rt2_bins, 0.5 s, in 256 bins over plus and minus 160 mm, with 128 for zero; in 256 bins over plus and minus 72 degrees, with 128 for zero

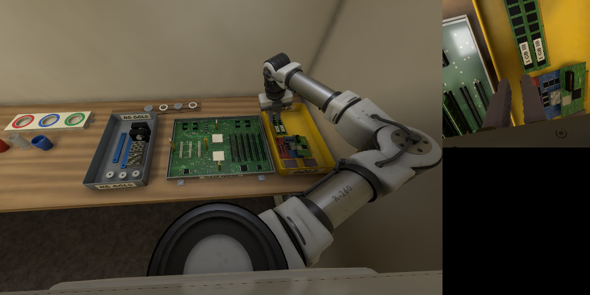R 739 -239 909, 1 -22 -98, 2 -98 22, 14. Base. Head -2 54. Camera 243 -3 1410, 58 -2 -81, -4 -100 0

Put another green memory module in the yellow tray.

0 74 195 125 146 129 128 222 128 128 128 128 128
